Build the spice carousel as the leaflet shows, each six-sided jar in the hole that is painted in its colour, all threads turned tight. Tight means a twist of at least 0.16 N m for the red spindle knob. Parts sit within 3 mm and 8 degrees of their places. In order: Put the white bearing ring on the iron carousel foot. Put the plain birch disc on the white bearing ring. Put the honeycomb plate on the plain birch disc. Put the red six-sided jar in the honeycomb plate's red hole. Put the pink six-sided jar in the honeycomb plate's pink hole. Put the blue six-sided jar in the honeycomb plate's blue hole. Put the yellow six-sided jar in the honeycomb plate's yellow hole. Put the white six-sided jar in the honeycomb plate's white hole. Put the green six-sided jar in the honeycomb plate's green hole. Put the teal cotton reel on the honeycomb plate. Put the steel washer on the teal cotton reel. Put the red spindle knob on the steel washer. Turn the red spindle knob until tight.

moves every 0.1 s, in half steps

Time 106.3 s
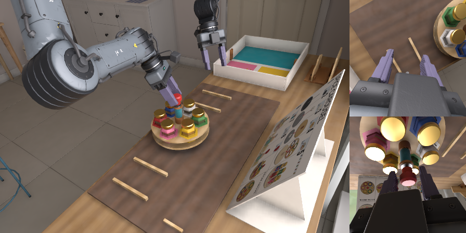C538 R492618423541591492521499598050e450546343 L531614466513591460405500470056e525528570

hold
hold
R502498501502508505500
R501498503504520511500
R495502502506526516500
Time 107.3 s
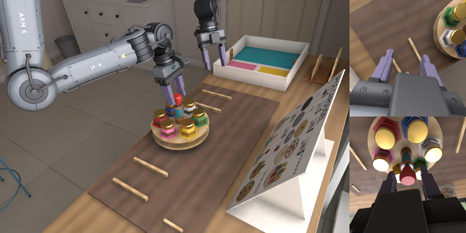C538 R493617423512599492562499579050e414565372 L531614466512591459405500470056e525528570

R500500500519552525500
R500498500515538516500
R501498498507522508469
R501500498503508504500
hold
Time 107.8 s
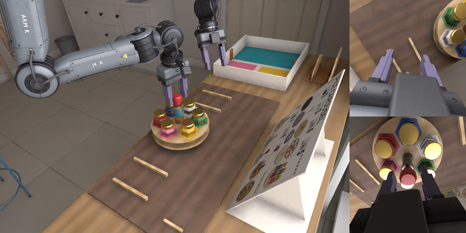C538 R492617423500600500579500561050e408568392 L531614466513591459405500470056e525528570

hold
hold
hold
hold
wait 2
R500500500500548500500
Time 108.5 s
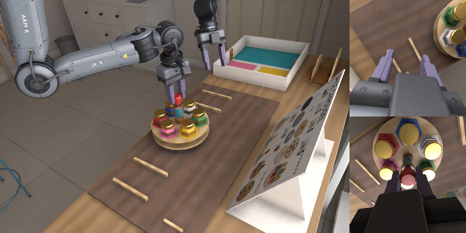C538 R492617423500600500582500557032e408568392 L531614466513591459405500470056e525528570

R499500502500598500500
R499500502500614500500
R497500501500614500500
R497500501500612500500e519498469
R497500501500614500500
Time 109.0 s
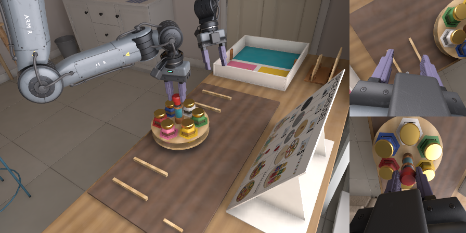C538 R493617423500600500589500455032e412568385 L531614466513591459405500470056e525528570

R496500500500614500500
R496500500500612500500
R495500502500614500500
R495500502500614500500
R494500504501612503500e532498475
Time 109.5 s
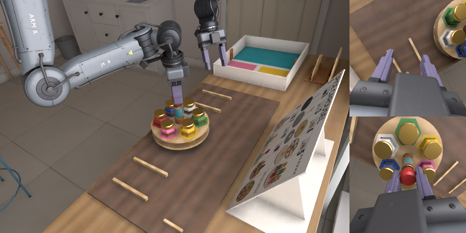C538 R493618423501600500501500400032e417568379 L531614465513591459405500470056e525528570

R494500504501614503500
R493500506502614501500
R493500506502612501500
R493500506502612501500
R495500506502614501500
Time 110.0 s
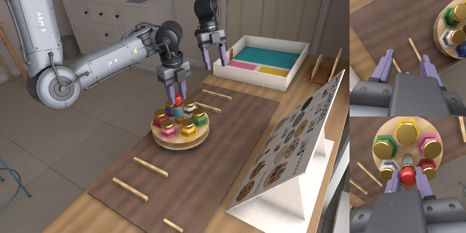C538 R493618422501600499412500453032e426567374 L531614465513591459405500470056e525528570

R495500506502614501500
R497500507502612501500
R497500507502612501500e506500501
R497500507503614499500e496502505
R498500508503614499500e498502504
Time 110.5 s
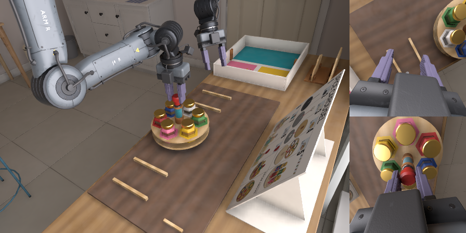C538 R492618423500600500418500557032e430566372 L531614465513591459405500470056e525528570

R498500508502614501500e498502504
R499500506500612500500e502500501
R499500506501604498512e499500502
R499500506501566498500
hold
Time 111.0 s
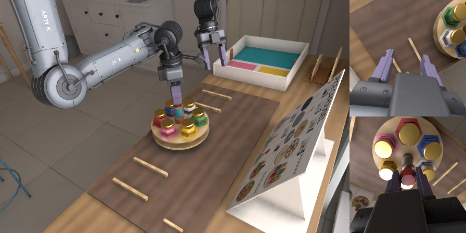C538 R492618423500600500487500599032e430566371 L531614465513591459405500470056e525528570

R500500504
hold
R502500501500500500500
R501500498500492500500
R500500500500452500500
